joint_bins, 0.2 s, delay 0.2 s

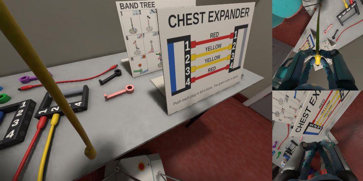R joints 111 80 -82 137 108 -78 -105, 333 -222 351, 19 5 -98, -98 -8 -20, 1, tips 0 -7 122, 8 0 122, 0 7 121, -8 0 122. L joints 104 35 -44 121 105 -99 33, 277 17 445, 20 -24 -95, -14 95 -27, 16, tips 0 14 122, 12 0 122, 0 -16 122, -17 0 122. Torso joints 444. Base. Head -8 48. Camera 155 -12 295, 66 -9 -74, -14 -99 0

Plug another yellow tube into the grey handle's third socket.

128 128 128 128 128 128 128 0 128 128 128 128 128 128 128 128 128 128 128 128 128 127 128 128 128 128 128 2 128 128 128 128 128 128 128 128 128 128 128 128 128 128 128 128 128 128
